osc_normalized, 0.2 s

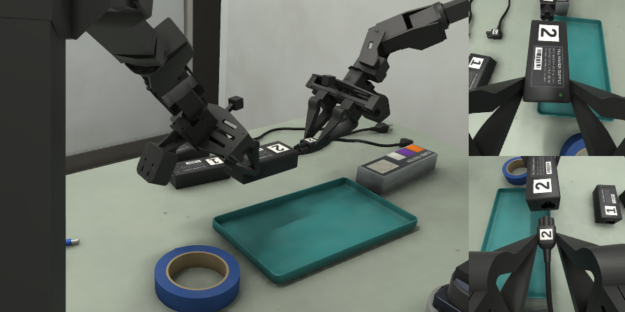R 354 -81 111, -1 66 -75, 100 1 0, 23. L 349 75 107, 0 -63 -78, -100 0 -1, 50. Camera -209 510 450, 72 -55 -42, -59 -81 4

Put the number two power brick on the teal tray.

[0.002, 0.011, 0.002, 0.002, 0.001, 0.005, 0.43, -0.011, -0.021, 0.009, 0.012, -0.006, 0.004, -0.36]
